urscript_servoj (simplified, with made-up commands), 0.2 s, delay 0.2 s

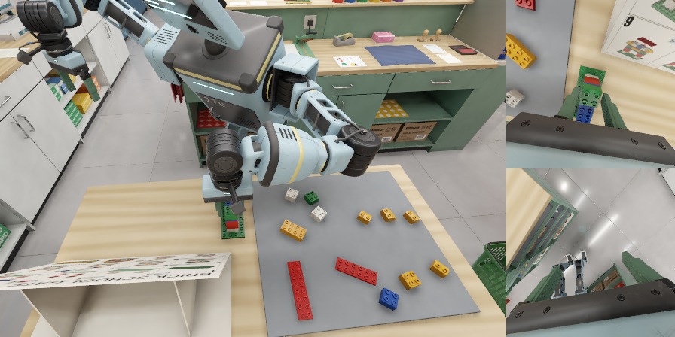R joints 13 133 37 108 131 -87 38, 434 -313 220, 0 0 -100, 0 -100 0, 110. L joints 127 52 -81 103 -84 101 87, 511 276 87, 0 0 -100, 56 -83 0, 41. Torso joints 335. Base. Camera 789 495 625, -60 -33 -73, -49 87 0
right: servoj([0.2227, 2.3148, 0.6428, 1.8850, 2.2869, -1.5184, 0.6616])
right: rq_move(0)
left: servoj([2.2094, 0.9072, -1.4140, 1.8038, -1.4679, 1.7712, 1.5098])
left: rq_move(161)
set_torso([0.335])
set_base([0.000, 0.000, 0.0000])

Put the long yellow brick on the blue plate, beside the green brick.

left: servoj([2.2626, 0.9027, -1.3805, 1.7785, -1.4213, 1.8384, 1.5382])
set_base([0.000, 0.000, -0.0001])
